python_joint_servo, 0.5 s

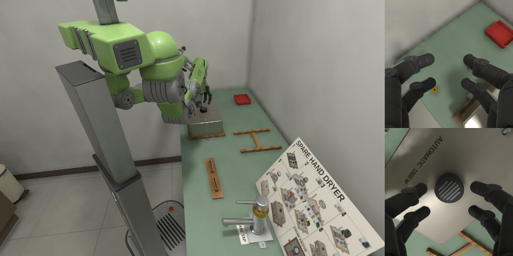R joints -37 29 51 21 42 -124 71, 530 139 164, 1 -1 -100, 99 16 0, 54, tips 18 -35 147, 18 35 146, -18 35 146, -18 -35 147. L joints 20 -12 74 67 37 -102 116, 622 371 321, 69 15 -71, 21 -98 0, 36, tips 19 26 147, 18 -26 147, -18 -26 146, -18 26 147. Torso joints 778. Base. Camera -230 -743 807, 49 65 -58, 76 -64 -8
right.servo_j([-0.649, 0.500, 0.882, 0.360, 0.741, -2.167, 1.242])
right.gripper.move(0.054)
right.move_thumb(0.018, -0.035, 0.147)
right.move_index(0.018, 0.035, 0.146)
right.move_middle(-0.018, 0.035, 0.146)
right.move_ring(-0.018, -0.035, 0.147)
left.servo_j([0.353, -0.207, 1.297, 1.172, 0.653, -1.784, 2.016])
left.gripper.move(0.036)
left.move_thumb(0.019, 0.026, 0.147)
left.move_index(0.018, -0.026, 0.147)
left.move_middle(-0.018, -0.026, 0.146)
left.move_ring(-0.018, 0.026, 0.147)
torso.move(0.778)
base.move(0.000, 0.000, 0.000)

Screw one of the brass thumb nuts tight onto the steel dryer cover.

right.servo_j([-0.565, 0.130, 1.202, 0.578, 0.717, -2.162, 1.287])
right.move_index(0.018, 0.036, 0.146)
right.move_middle(-0.018, 0.036, 0.146)
left.servo_j([0.365, -0.240, 1.247, 1.131, 0.605, -1.763, 2.023])
